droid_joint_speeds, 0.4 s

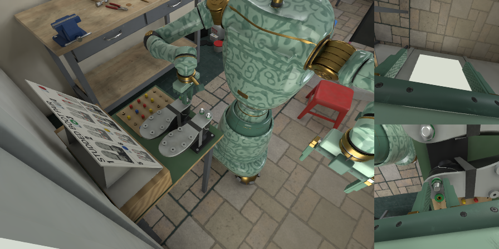R joints 75 34 -66 124 131 -140 -139, 396 -121 152, 0 0 -100, 99 12 0, 26. L joints 151 77 -122 111 153 -129 80, 407 412 307, 0 0 -100, 0 100 0, 110. Torso joints 268. Base. Camera 804 332 830, -38 -43 -82, -73 69 -2

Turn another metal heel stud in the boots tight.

[0.00, -0.01, 0.00, -0.01, 0.01, -0.02, -0.10, 1.00, 0.00, 0.00, 0.00, 0.00, 0.00, 0.00, 0.00, 0.00, 0.000, 0.000, 0.000, 0.000]
